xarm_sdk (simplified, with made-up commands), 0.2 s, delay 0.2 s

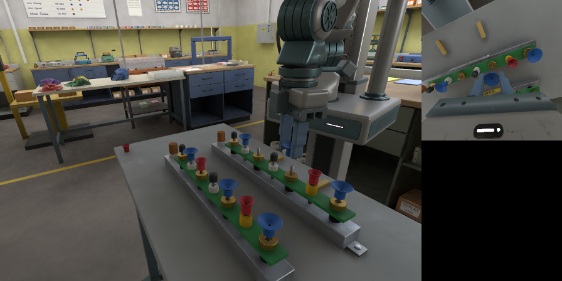R 510 191 129, 1 -1 -100, 45 90 0, 32. Base. Camera 887 412 326, -58 -72 -40, -77 64 -4
arm.set_servo_cartesian([510.4, 191.0, 128.6, -179.9, 0.6, 153.5])
arm.set_gripper_position(245)
base.move(0.0, 0.0, 0.0)

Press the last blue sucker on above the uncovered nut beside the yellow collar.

arm.set_servo_cartesian([509.6, 194.8, 125.5, -180.0, 0.5, 153.5])
arm.set_gripper_position(222)
